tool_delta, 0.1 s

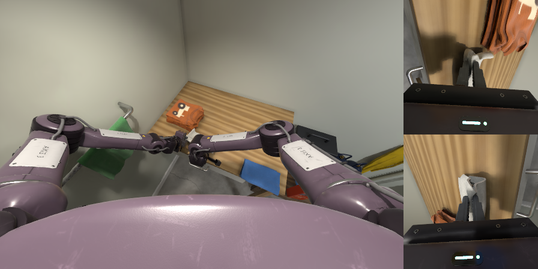R 42 724 351, 27 75 60, -32 66 -68, 7. L -100 724 417, 28 75 60, 32 -66 68, 7. Base. Head 0 58. Camera 1236, 0 85 53, 100 0 0

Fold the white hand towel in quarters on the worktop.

R489518498504500500498 L512482498496500500498 B500500500
